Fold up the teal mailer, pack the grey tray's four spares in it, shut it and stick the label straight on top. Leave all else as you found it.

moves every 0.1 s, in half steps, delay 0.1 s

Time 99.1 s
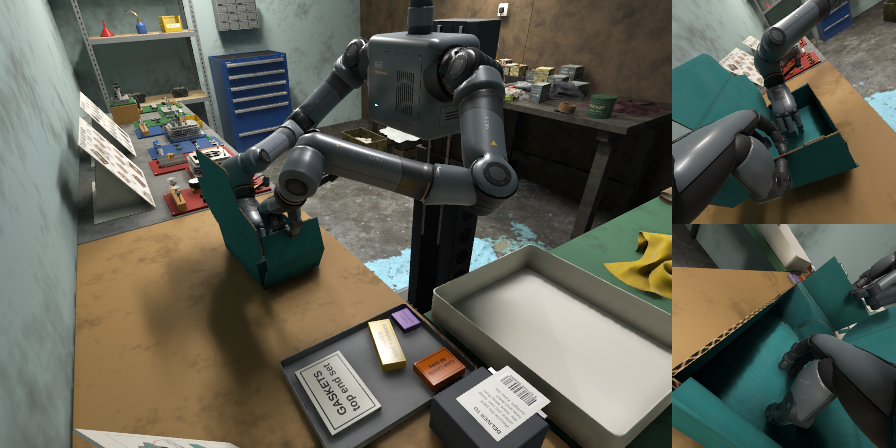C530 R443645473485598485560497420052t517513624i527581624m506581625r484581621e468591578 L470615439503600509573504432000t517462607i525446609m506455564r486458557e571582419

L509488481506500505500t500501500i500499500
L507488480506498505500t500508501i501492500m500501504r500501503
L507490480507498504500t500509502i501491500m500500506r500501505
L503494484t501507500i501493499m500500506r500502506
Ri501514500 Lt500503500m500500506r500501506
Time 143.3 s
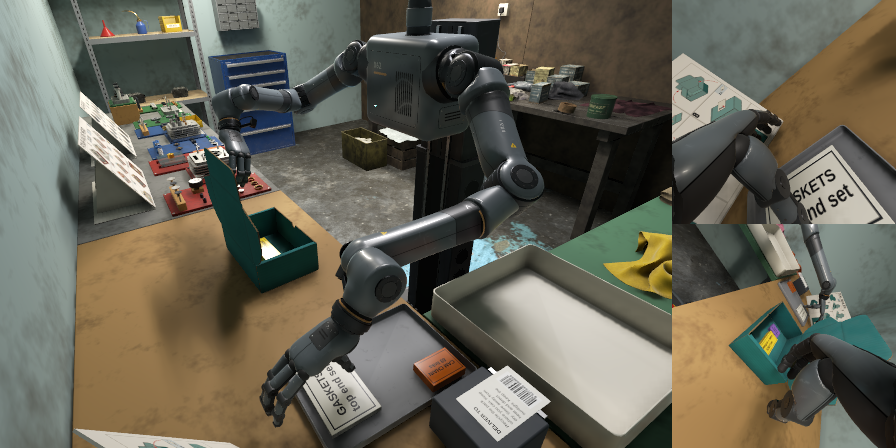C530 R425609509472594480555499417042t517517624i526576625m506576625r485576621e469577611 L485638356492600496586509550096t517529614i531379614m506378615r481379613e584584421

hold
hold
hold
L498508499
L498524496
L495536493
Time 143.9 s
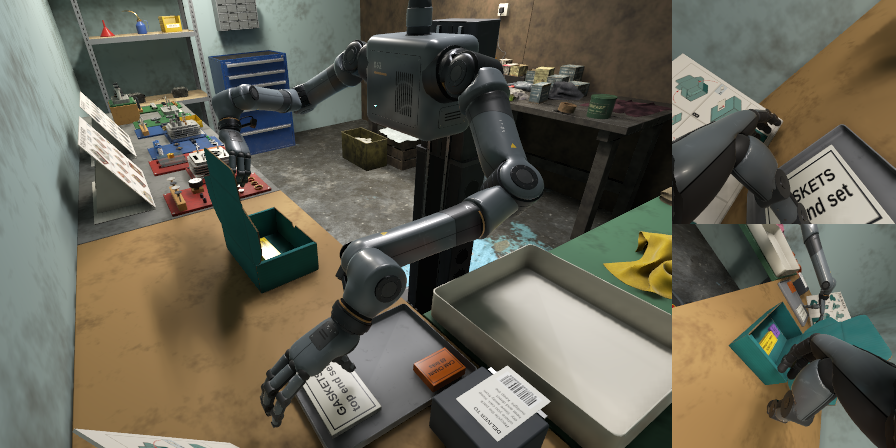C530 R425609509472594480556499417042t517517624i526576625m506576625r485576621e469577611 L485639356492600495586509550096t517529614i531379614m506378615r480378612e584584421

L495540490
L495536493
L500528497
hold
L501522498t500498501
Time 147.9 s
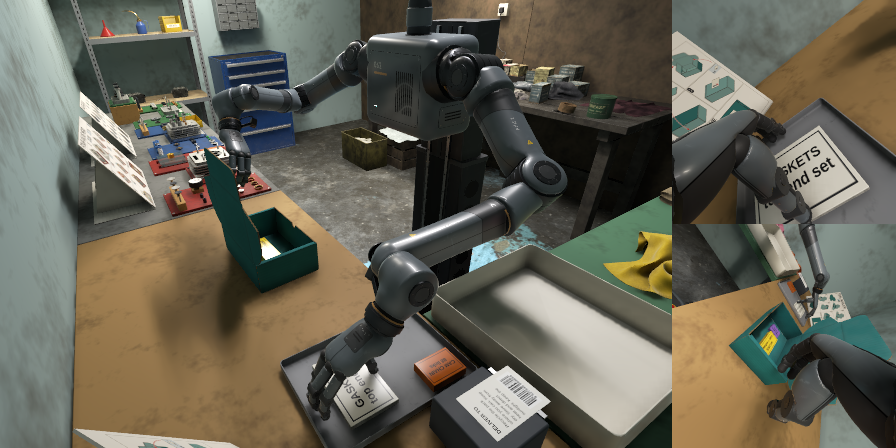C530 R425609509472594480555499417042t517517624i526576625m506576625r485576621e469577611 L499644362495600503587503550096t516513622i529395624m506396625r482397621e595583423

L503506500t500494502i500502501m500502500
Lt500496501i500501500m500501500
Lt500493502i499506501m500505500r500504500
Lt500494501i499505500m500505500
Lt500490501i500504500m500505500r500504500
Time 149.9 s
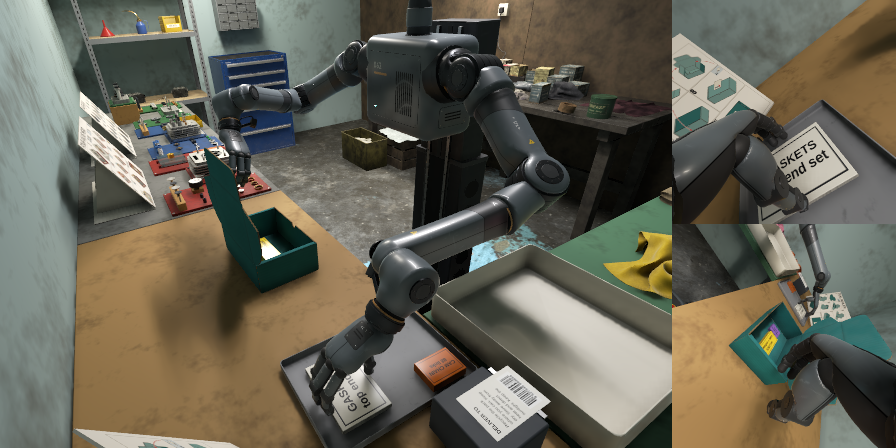C530 R425609509472594480555499417042t517517624i526576625m506576625r485576621e469577611 L499642362495600503587503550081t517503623i528405625m506405625r483405621e597583422

L482450564
L476466588500498500500
L473472598
L470476601
L472478600501498498500
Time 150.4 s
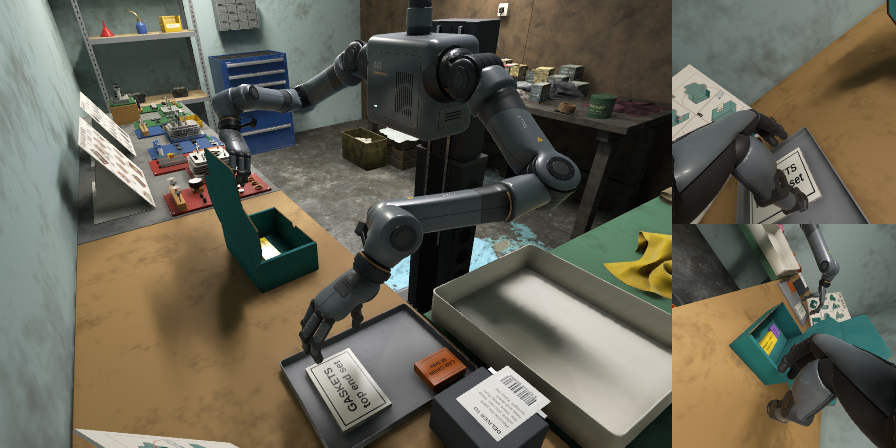C530 R425609509472594480556499417042t517517624i526576625m506576625r485576621e469577611 L495629380493600503586504551080t517502623i528405625m506405625r483405621e602583425

L472478600
L472478600
L467480599
L464482596500498500500
L461486593
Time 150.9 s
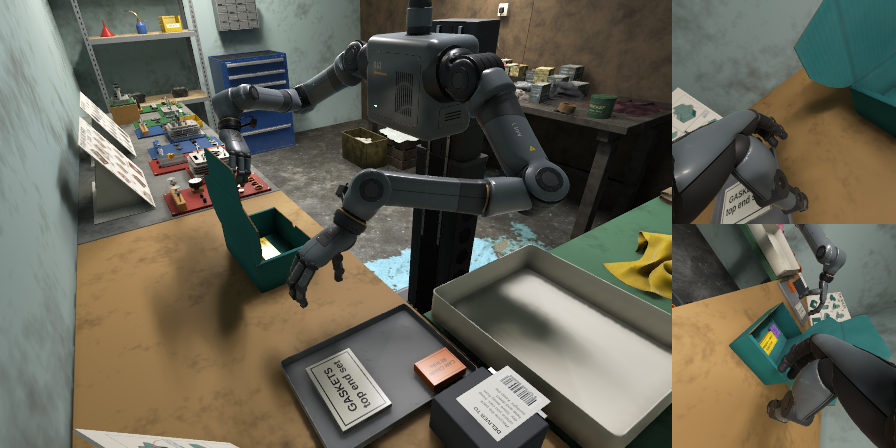C530 R425609509472594480556499417042t517517624i526576625m506576625r485576621e469577611 L487623408494600503586504552080t517502623i528405625m506405625r483405621e600589429

L457490592
L452494588
L449496586502500501500
L448500584
L448500582e432516518
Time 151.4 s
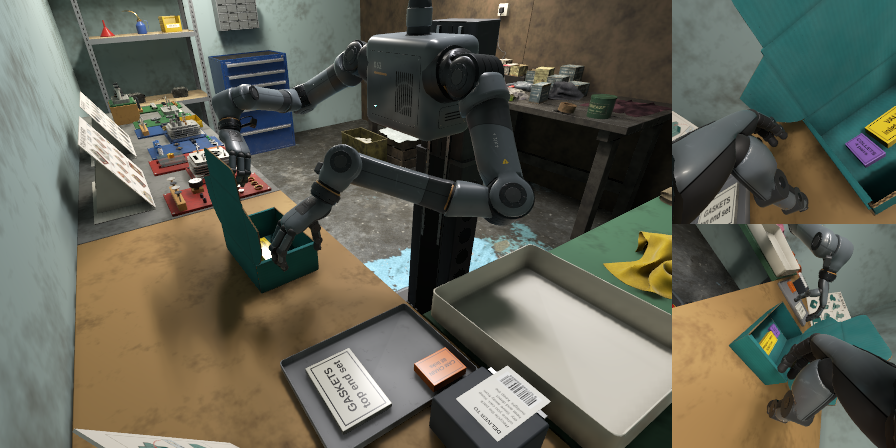C530 R425609509472594481555499417042t517517624i526576625m506576625r485576621e469577611 L475620433493600503585504553080t517502623i528405625m506405625r483405621e586597433

L448500582e428514519
L448500582500498500500e427514526
L446500583e427512532
L446498583e427508535
L461498564e447504528
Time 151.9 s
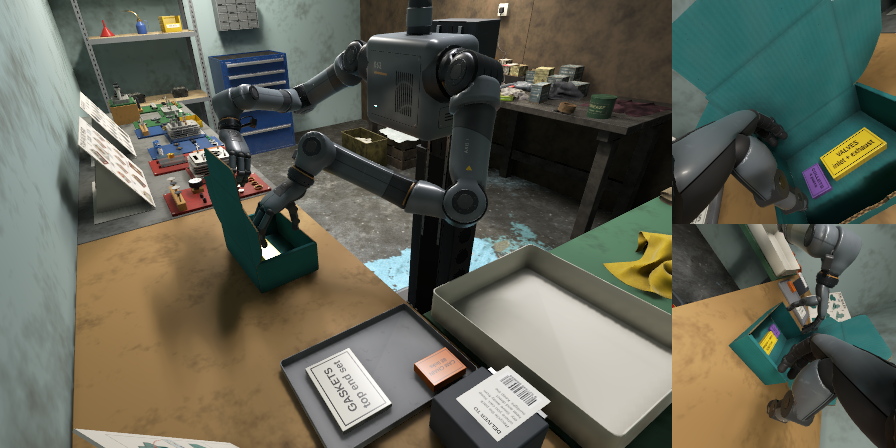C530 R425609509472594481555499417042t517517624i526576625m506576625r485576621e469577611 L460620455494600503584504554080t517502623i528405625m506405625r483405621e566601439

L482500530
L498500506
hold
hold
hold
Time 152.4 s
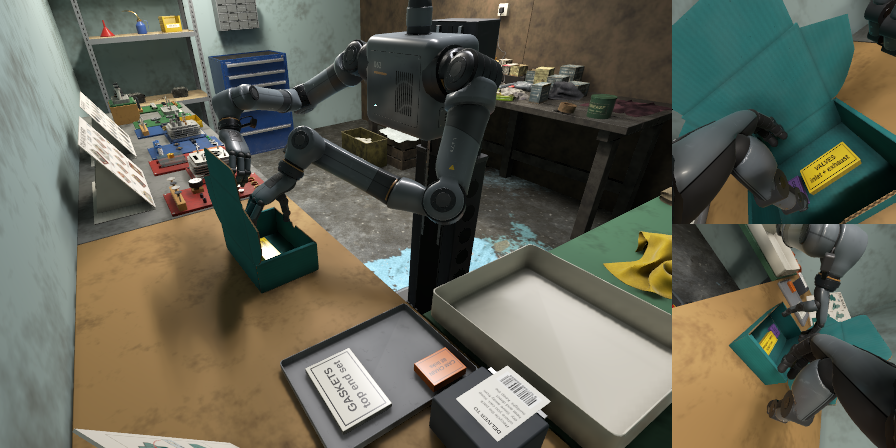C530 R425609509472594480556499417042t517517624i526576625m506576625r485576621e469577611 L455620464493600503584504554080t517502623i528405625m506405625r483405621e559601443

L525502466t500501500i500498500m500498500r500499500
L552502428t500502500m500497500r500498500
L563502415t500503500i500497500m500496500r500497500
L563502415500502500500i500499500m500498500
L561502418t500503500i500497500m500497500r500497500e580478466
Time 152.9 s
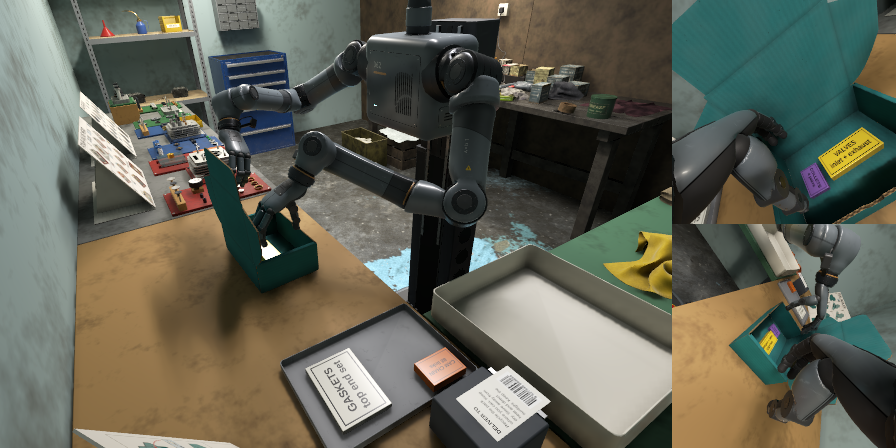C530 R425609509472594480556499417042t517517624i526576625m506576625r485576621e469577611 L464621451493600503584504553085t517504623i528403625m506403625r483403621e571601438

L558502418i500498500
L559502416t500503500i500497500m500496500r500496500
L558504415m500498500r500498500
L553504411500502500500t500503500i500497500m500496500r500496500
L547506409m500498500r500498500
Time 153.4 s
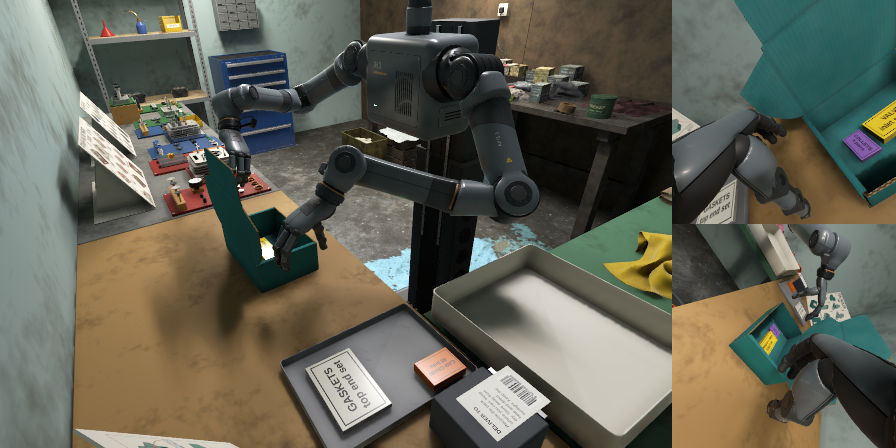C530 R425609509472594480556499417042t517517624i526576625m506576625r485576621e469577611 L480621429493600503585504553093t517508623i529399625m506398625r483398621e592594432

L540508408t500503499i500497499m500496500r500496500
L536512407498502499500
L531512403t500503499i500497499m500496500r500496499
L527512402t500501500i500499500m500499500r500499500
L524514402500500500500t500503499i500497499m500497499r500497499
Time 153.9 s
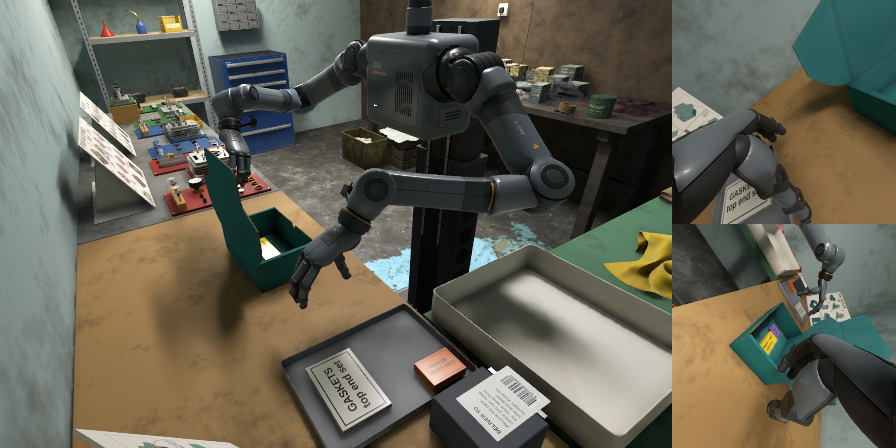C530 R425609509472594480556499417042t517517624i526576625m506576625r485576621e469577611 L490624406494600503586504551096t517512622i529395624m506394625r482394621e604586428

L524514402t500501499i500499499m500499499r500499500
L523514403500502500500t500505498i500496498m500496498r500496498
L523514403t500503499i500498499m500498499r500498499
L523518406t500505497i501490495m500495497r500496497
L521522415m500497498
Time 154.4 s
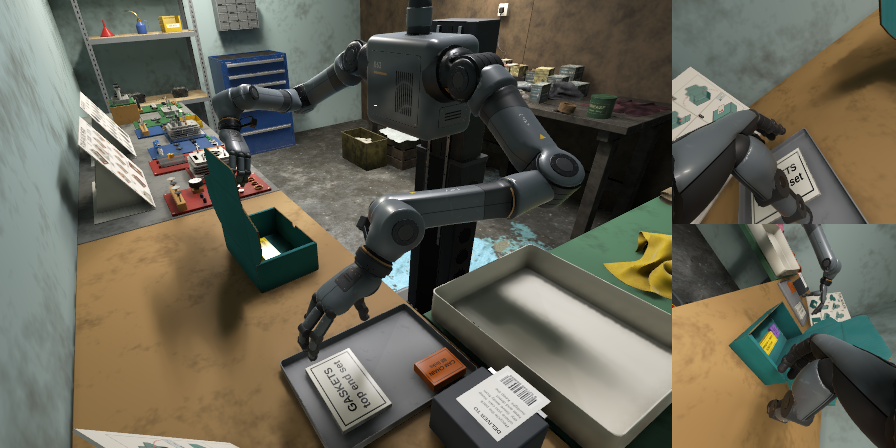C530 R425609509472594480555499417042t517517624i526576625m506576625r485576621e469577611 L497628376494600504587503550096t516516621i529394624m506390623r482390620e603580423

L514540444498502499500i501492496
L508552473
L502538491
hold
hold
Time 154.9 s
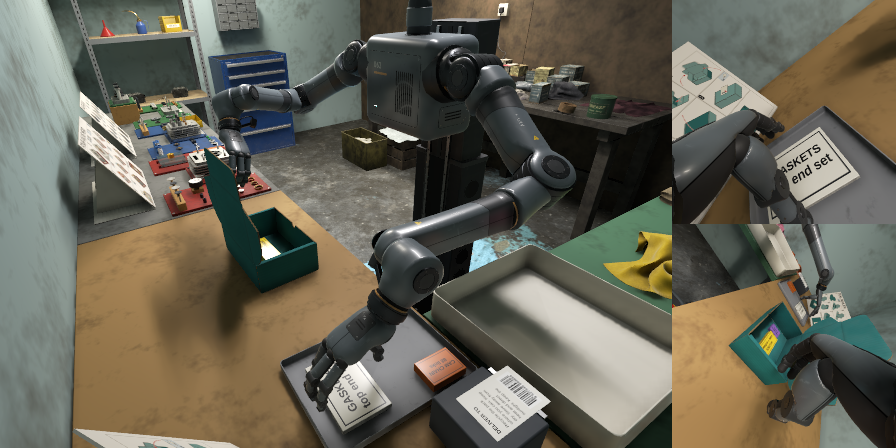C530 R425609509472594480555499417042t517517624i526576625m506576625r485576621e469577611 L500638362494600503587503549096t516519618i530389621m506387621r481387618e598581422

L500500503
hold
hold
L500510500
L503530500
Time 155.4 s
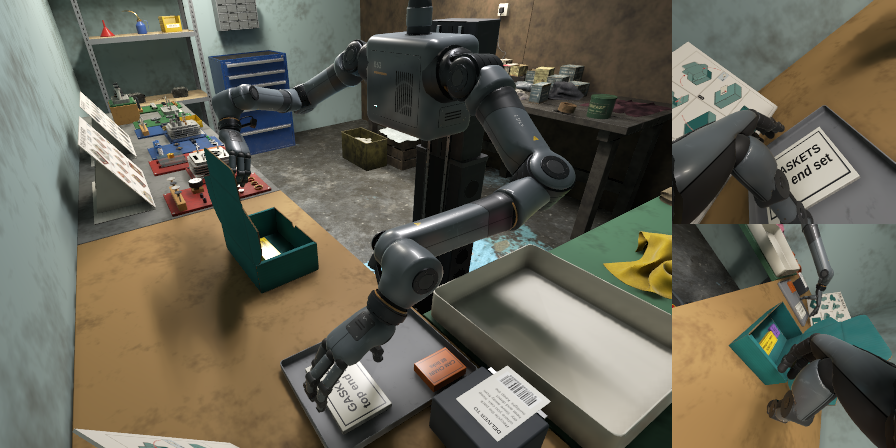C530 R425609509472594480556499417042t517517624i526576625m506576625r485576621e469577611 L500638362494600503587504549096t516519618i530389621m506387621r481387618e598581422

L503542500
L503542500
L500534500
L500522500
L502512501
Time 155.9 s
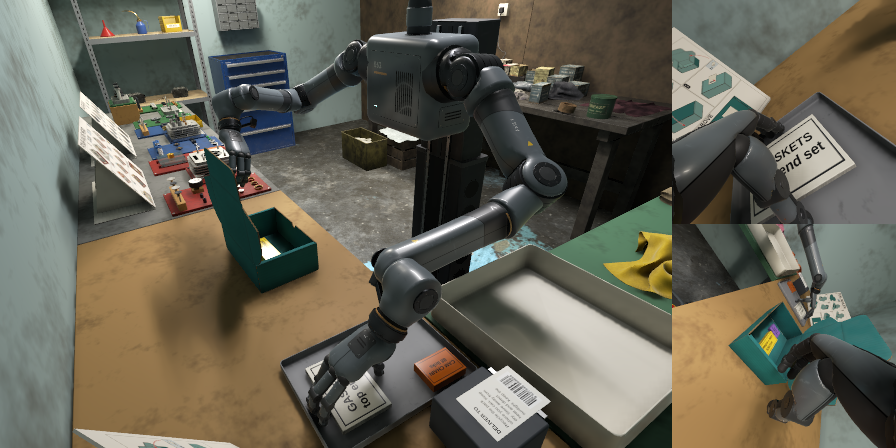C530 R425609509472594480556499417042t517517624i526576625m506576625r485576621e469577611 L500647362494600503587504549096t516519618i530389621m506387621r481387618e596584423

Lt501499501
L500508500t501495503i499509503m500505503r500504503
L500502500t501490505m500511504r501510503
L500502500t500487505i499512502m500511503r501511503
L500506500t500487504i500503500m500512502r501511501
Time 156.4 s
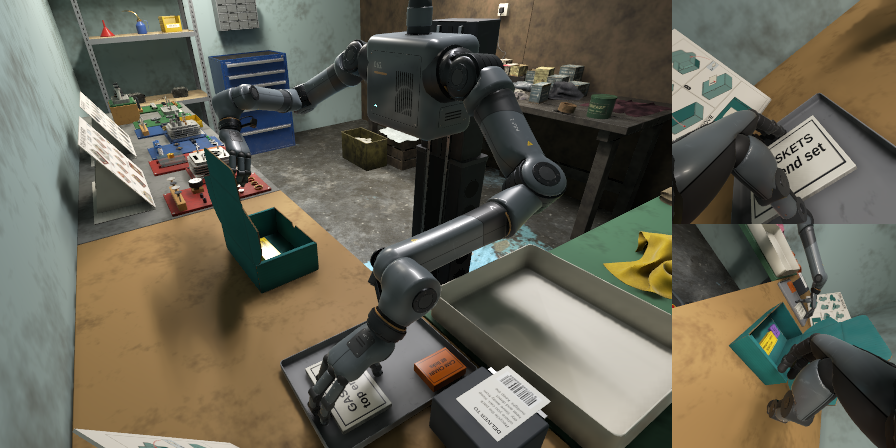C530 R425609509472594480556499417042t517517624i526576625m506576625r485576621e469577611 L500647362494600502587504549096t517517620i528400625m506391623r482394620e596584423

Lt500488503i500502499m500510501
Lt501502500i500497500m500507501r501506500
Lt501503499i500498500m500506501
L503508500m500506500r500501500
Lt500489503i500502500m500501500r500501500
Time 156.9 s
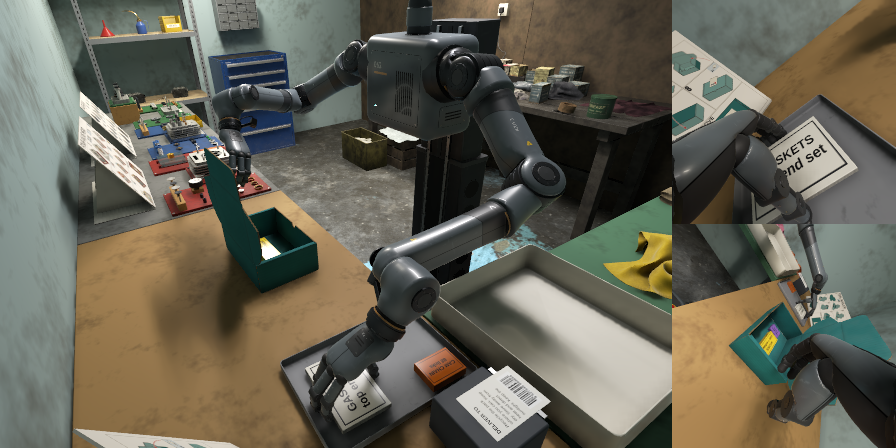C530 R425609509472594480555499417042t517517624i526576625m506576625r485576621e469577611 L499646362494600502587504549096t517514621i528400625m506400624r483403621e595584423

Lt500483504i500505501m500502501r500502500
Lt500478505i500508502m500504501r500503501
Lt500479504
L501508498i500508501
hold
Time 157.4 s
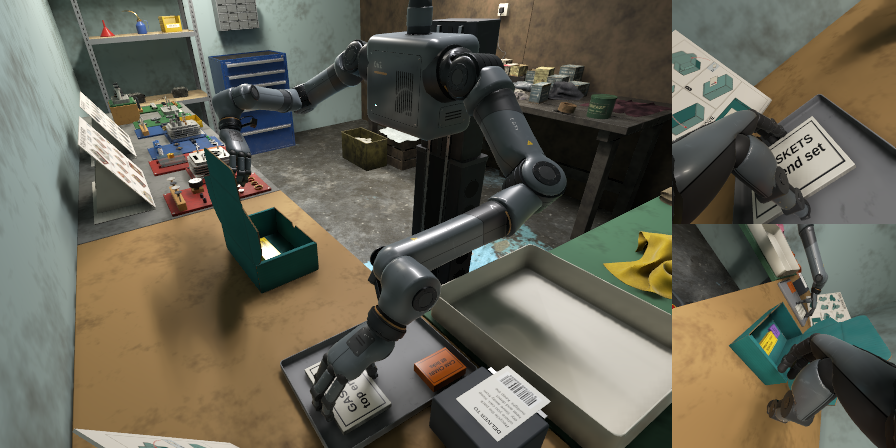C530 R425609509472594480556499417042t517517624i526576625m506576625r485576621e469577611 L500646362494600502587504549091t517509623i528401625m506401625r483402621e595584423

hold
hold
L503500500
L503490500
L501464498
L500440506
